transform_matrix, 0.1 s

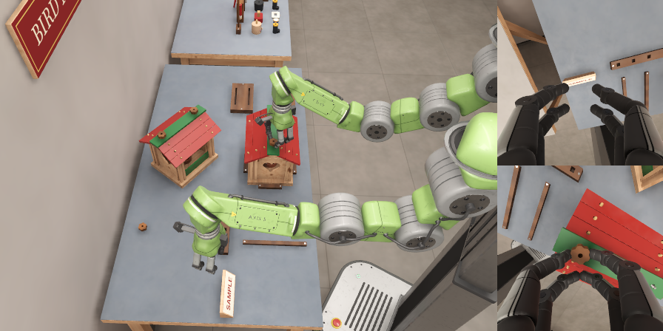R 591 -39 230, 0 0 -100, 86 -51 0, 22, tips 18 -18 147, 18 20 147, -18 6 143, -18 -7 143. L 527 451 251, 0 0 -100, 24 -97 0, 34, tips 18 25 146, 18 -25 147, -18 -25 147, -18 25 147. Base. Camera 199 816 1254, 32 -54 -78, -85 -53 1
right matrix: 0.514 0.858 -0.002 0.591 0.858 -0.514 -0.001 -0.039 -0.002 -0.001 -1.000 0.230; gripper: 0.022; thumb: 0.018 -0.018 0.147; index: 0.018 0.020 0.147; middle: -0.018 0.006 0.143; ring: -0.018 -0.007 0.143
left matrix: 0.971 0.238 0.003 0.527 0.238 -0.971 0.001 0.451 0.003 0.000 -1.000 0.251; gripper: 0.034; thumb: 0.018 0.025 0.146; index: 0.018 -0.025 0.147; middle: -0.018 -0.025 0.147; ring: -0.018 0.025 0.147
base: 0.000 0.000 0.000

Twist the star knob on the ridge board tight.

right matrix: 0.437 0.900 -0.003 0.592 0.900 -0.437 -0.003 -0.038 -0.004 -0.001 -1.000 0.229; gripper: 0.024; index: 0.018 0.022 0.147; middle: -0.018 0.008 0.143; ring: -0.018 -0.009 0.143
left matrix: 0.971 0.238 0.003 0.527 0.238 -0.971 0.001 0.452 0.003 0.000 -1.000 0.251
